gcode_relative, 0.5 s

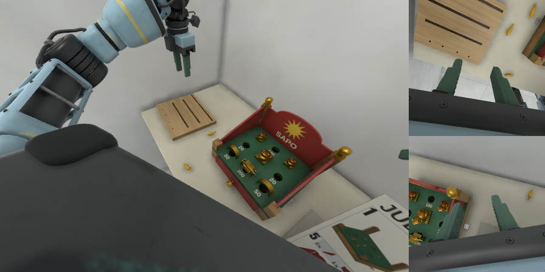R 479 -294 312, 55 -1 -84, -2 -100 0, 47. L 574 351 304, 0 0 -100, -39 -92 0, 47. Base. Camera 156 36 555, 55 29 -78, 47 -88 0

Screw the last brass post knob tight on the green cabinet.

T1 G91 G1 X-20.1 Y-20.0 Z17.5 A-0.6 B-10.9 C5.7 S47.1
